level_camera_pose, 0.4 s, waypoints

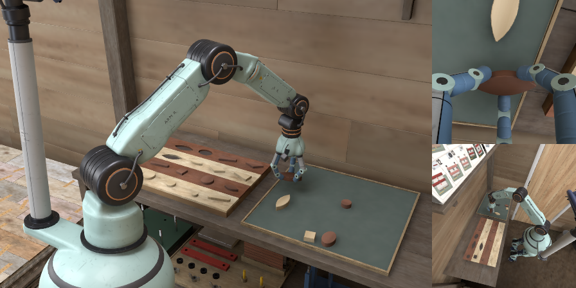R 216 829 1308, 0 100 0, -64 1 77, 38, tips 0 -26 146, 23 13 146, -24 14 147. Base. Camera 904, -1 48 88, 100 3 0
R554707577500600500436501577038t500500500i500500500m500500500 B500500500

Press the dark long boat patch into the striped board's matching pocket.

R534707593500600500439500579023t500502499i497501500m504496498
